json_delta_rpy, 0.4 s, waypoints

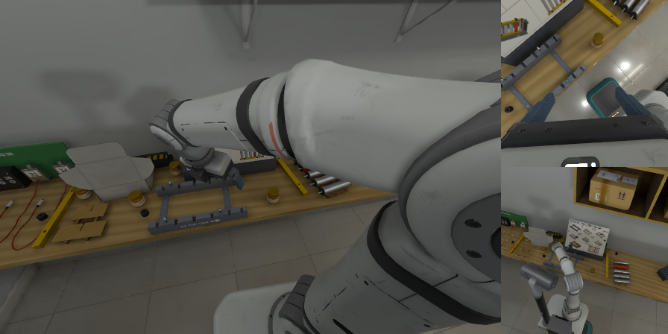R 377 163 312, 26 -26 -93, -56 -83 7, 110. Base. Head -9 43. Camera 6 137 692, 73 -11 -68, -15 -99 0

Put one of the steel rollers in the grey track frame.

{"arm": {"position": {"x": 14.8, "y": -37.5, "z": -17.9}, "rotation": {"roll": -3.0, "pitch": -5.1, "yaw": -3.6}, "grip": 0.64}, "head": {"pan": -0.2, "tilt": -0.1}}
